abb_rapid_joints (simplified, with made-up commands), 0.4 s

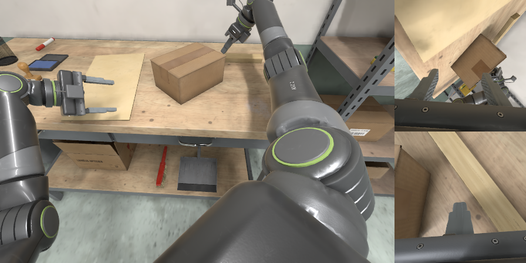R joints 54 65 41 64 -94 -42, 608 -650 974, 46 18 -87, 26 -96 -7, 0. L joints 62 -9 63 62 -91 72, 613 -152 980, -9 -89 -46, 57 -42 70, 69. Torso joints 601. Camera 115 -56 1310, 50 -44 -75, -66 -75 0
T_ROB_R: MoveAbsJ [53.7,64.9,41.0,64.2,-93.7,-41.7], v10, fine, tool0;
T_ROB_R: g_MoveTo 0.0;
T_ROB_L: MoveAbsJ [61.5,-9.2,63.0,61.5,-91.2,72.4], v10, fine, tool0;
T_ROB_L: g_MoveTo 69.2;
Set_torso [601.4];

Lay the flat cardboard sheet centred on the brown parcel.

T_ROB_R: MoveAbsJ [58.0,59.3,41.7,31.9,-92.6,-40.2], v400, fine, tool0;
T_ROB_R: g_MoveTo 0.3;
T_ROB_L: MoveAbsJ [56.6,-1.1,70.5,53.6,-95.4,59.3], v300, fine, tool0;
T_ROB_L: g_MoveTo 110.0;
